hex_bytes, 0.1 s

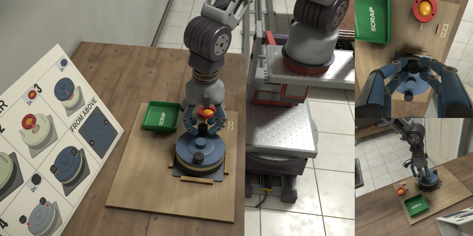R 63 627 661, 1 100 0, 100 -1 3, 25, tips 18 -21 146, 18 21 146, -18 20 146, -18 -20 147. Base. Camera 720, 0 67 74, 100 0 0

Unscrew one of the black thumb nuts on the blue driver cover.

8008008007FD7F4AB4CB3800800800800800800800800800800800800800800800
